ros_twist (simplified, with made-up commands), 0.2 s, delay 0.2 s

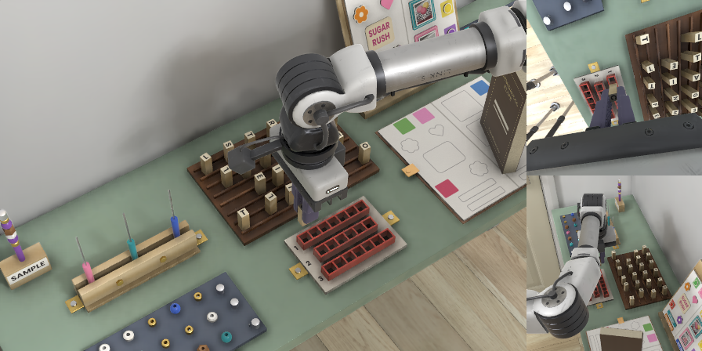R 717 97 834, 1 0 -100, 97 -22 1, 11. Camera 247 573 1769, 46 -40 -79, -67 -74 -2

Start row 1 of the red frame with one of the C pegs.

twist: {linear: {x: -0.002, y: 0.001, z: -0.002}, angular: {x: 0.00, y: 0.00, z: 0.00}}
gripper: {position: 0.007}
